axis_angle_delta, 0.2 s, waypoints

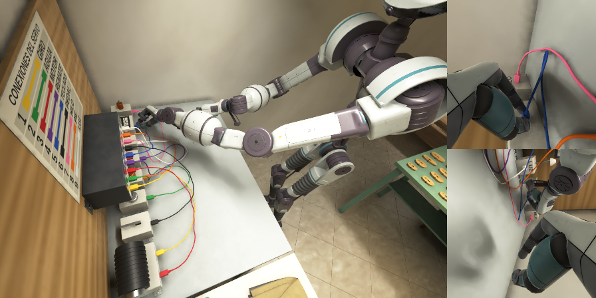R 633 -215 95, 29 -71 -65, 94 34 4, 12, tips 21 36 153, 23 81 155, 9 55 93. L 973 -112 52, 76 22 -62, -36 93 -11, 2, tips 21 -41 153, 25 -70 155, 9 -55 79. Base. Camera 647 699 869, -12 -64 -76, -99 2 14

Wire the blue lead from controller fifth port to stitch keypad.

right position: 0.2 0.0 -0.2; rotation: 0.00 1.00 0.02 0.1; gripper: 1.1; thumb: 0.0 0.0 0.0; index: 0.0 0.0 0.0; middle: 0.0 0.0 0.0
left position: 1.0 0.4 -0.4; rotation: 0.63 -0.58 -0.52 0.2; gripper: 0.0; thumb: 0.2 -2.8 -1.0; index: 0.4 2.5 -1.1; middle: 0.0 0.0 0.1
base: 0.0 0.0 0.0
